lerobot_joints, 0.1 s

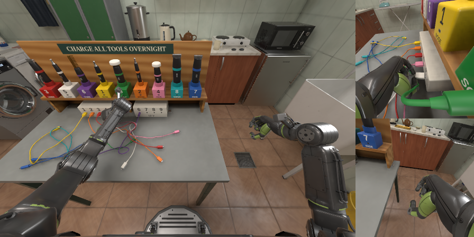R joints 5 36 20 121 50 -84 32, 444 -338 116, 17 42 -89, 96 -28 5, 17, tips 17 25 107, 17 69 107, 6 44 74, -10 40 66, -21 39 60. L joints 46 24 -31 67 -10 -97 125, 620 401 33, 48 16 -86, 27 -96 -3, 0, tips 16 -38 104, 18 -62 110, 7 -45 62, -10 -43 56, -22 -42 51. Torso joints 386. Base. Head 0 46. Camera 96 0 557, 70 0 -72, 0 -100 0
{"right_j1.pos": 4.6, "right_j2.pos": 36.5, "right_j3.pos": 19.9, "right_j4.pos": 121.2, "right_j5.pos": 50.2, "right_j6.pos": -83.8, "right_j7.pos": 32.2, "right_grip.pos": 17, "right_thumb_x.pos": 17.3, "right_thumb_y.pos": 24.7, "right_thumb_z.pos": 106.7, "right_index_x.pos": 17.0, "right_index_y.pos": 69.3, "right_index_z.pos": 107.4, "right_middle_x.pos": 6.4, "right_middle_y.pos": 43.7, "right_middle_z.pos": 74.5, "right_ring_x.pos": -9.9, "right_ring_y.pos": 39.9, "right_ring_z.pos": 66.0, "right_little_x.pos": -21.1, "right_little_y.pos": 39.5, "right_little_z.pos": 59.8, "left_j1.pos": 45.8, "left_j2.pos": 23.6, "left_j3.pos": -31.3, "left_j4.pos": 67.1, "left_j5.pos": -10.0, "left_j6.pos": -96.6, "left_j7.pos": 124.8, "left_grip.pos": 0, "left_thumb_x.pos": 16.1, "left_thumb_y.pos": -38.2, "left_thumb_z.pos": 104.4, "left_index_x.pos": 18.3, "left_index_y.pos": -62.3, "left_index_z.pos": 110.0, "left_middle_x.pos": 6.5, "left_middle_y.pos": -44.8, "left_middle_z.pos": 62.5, "left_ring_x.pos": -9.9, "left_ring_y.pos": -42.9, "left_ring_z.pos": 56.3, "left_little_x.pos": -22.0, "left_little_y.pos": -41.6, "left_little_z.pos": 50.6, "t1.pos": 386.3, "forward.pos": 0.0, "left.pos": 0.0, "turn_left.pos": 0.0, "pan.pos": 0.0, "tilt.pos": 45.9}

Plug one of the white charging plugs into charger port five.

{"right_j1.pos": 4.8, "right_j2.pos": 36.5, "right_j3.pos": 19.6, "right_j4.pos": 120.8, "right_j5.pos": 50.1, "right_j6.pos": -83.7, "right_j7.pos": 32.2, "right_grip.pos": 18, "right_thumb_x.pos": 17.4, "right_thumb_y.pos": 24.8, "right_thumb_z.pos": 106.7, "right_index_x.pos": 16.9, "right_index_y.pos": 69.3, "right_index_z.pos": 107.4, "right_middle_x.pos": 6.4, "right_middle_y.pos": 43.8, "right_middle_z.pos": 73.9, "right_ring_x.pos": -9.9, "right_ring_y.pos": 39.9, "right_ring_z.pos": 65.5, "right_little_x.pos": -21.6, "right_little_y.pos": 39.5, "right_little_z.pos": 59.0, "left_j1.pos": 47.2, "left_j2.pos": 22.5, "left_j3.pos": -31.7, "left_j4.pos": 64.8, "left_j5.pos": -10.0, "left_j6.pos": -94.4, "left_j7.pos": 124.5, "left_grip.pos": 0, "left_thumb_x.pos": 19.1, "left_thumb_y.pos": -46.1, "left_thumb_z.pos": 100.5, "left_index_x.pos": 21.4, "left_index_y.pos": -44.2, "left_index_z.pos": 100.9, "left_middle_x.pos": 6.5, "left_middle_y.pos": -44.8, "left_middle_z.pos": 62.4, "left_ring_x.pos": -9.9, "left_ring_y.pos": -42.7, "left_ring_z.pos": 56.5, "left_little_x.pos": -21.5, "left_little_y.pos": -41.6, "left_little_z.pos": 50.9, "t1.pos": 386.3, "forward.pos": 0.0, "left.pos": 0.0, "turn_left.pos": 0.0, "pan.pos": -0.1, "tilt.pos": 45.8}
